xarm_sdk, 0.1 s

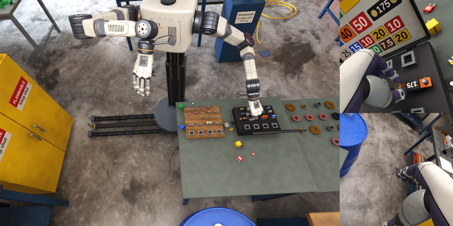R 521 17 1380, 0 0 -100, 100 0 0, 96, tips 15 -12 123, 21 106 124, 4 106 125, -13 107 122, -28 104 102. L 344 573 954, 0 0 -100, -85 -52 0, 2, tips 17 -35 124, 16 -59 126, 7 -44 66, -10 -40 59, -22 -40 53. Base. Camera 1008 241 2019, -48 -14 -86, -22 98 -4
right.set_servo_cartesian([520.9, 17.5, 1379.7, -180.0, -0.1, 89.9])
right.set_gripper_position(850)
right.move_thumb(15.0, -12.0, 123.1)
right.move_index(21.1, 105.6, 124.2)
right.move_middle(4.0, 106.3, 125.3)
right.move_ring(-12.5, 106.7, 121.6)
right.move_little(-28.1, 104.4, 102.2)
left.set_servo_cartesian([343.8, 573.3, 954.4, -179.9, 0.2, -58.7])
left.set_gripper_position(15)
left.move_thumb(16.5, -34.9, 124.5)
left.move_index(16.3, -59.2, 125.6)
left.move_middle(6.8, -43.9, 66.4)
left.move_ring(-9.8, -40.0, 59.0)
left.move_little(-21.7, -40.2, 53.5)
base.move(0.0, 0.0, 0.0)

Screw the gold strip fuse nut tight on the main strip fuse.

right.set_servo_cartesian([520.6, 18.7, 1379.7, -180.0, 0.0, 89.9])
left.set_servo_cartesian([343.0, 574.8, 955.5, -179.9, 0.2, -58.6])
left.set_gripper_position(81)
left.move_thumb(17.6, -29.4, 124.4)
left.move_index(15.4, -65.7, 125.6)
left.move_middle(6.8, -43.5, 68.1)
left.move_ring(-9.9, -40.0, 60.1)
left.move_little(-21.5, -40.1, 54.7)
base.move(0.0, 0.1, 0.0)
